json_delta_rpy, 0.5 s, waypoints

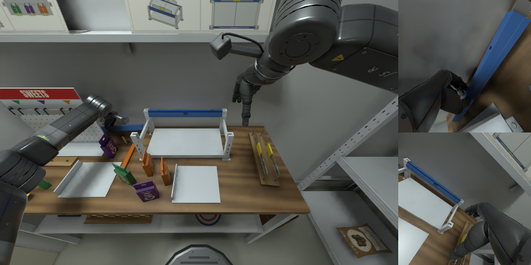R 455 -117 310, 0 0 -100, 100 0 0, 96, tips 15 -12 123, 21 106 124, 4 106 125, -13 107 122, -28 104 102. L 668 484 61, -8 53 -84, -100 0 9, 9, tips 16 -36 123, 22 -59 125, 4 -60 125, -12 -55 122, -28 -57 109. Base. Head 0 37. Camera 131 1 522, 73 0 -68, 0 -100 0

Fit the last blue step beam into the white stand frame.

{"right": {"position": {"x": 0.0, "y": -0.1, "z": 0.0}}, "left": {"position": {"x": 0.7, "y": -1.4, "z": 61.6}, "rotation": {"roll": 0.8, "pitch": 0.0, "yaw": -0.2}, "grip": 0.00, "thumb": {"thumb_x": 2.2, "thumb_y": -18.6, "thumb_z": -7.2}, "index": {"index_x": -1.9, "index_y": 15.6, "index_z": -6.1}, "middle": {"middle_x": 0.4, "middle_y": 6.0, "middle_z": -2.2}, "ring": {"ring_x": 0.0, "ring_y": 0.3, "ring_z": 0.0}, "little": {"little_x": 0.1, "little_y": 0.3, "little_z": 0.0}}, "base": {"forward": 0.2, "left": -0.1, "turn_left": 0.0}, "head": {"pan": 0.0, "tilt": -0.1}}
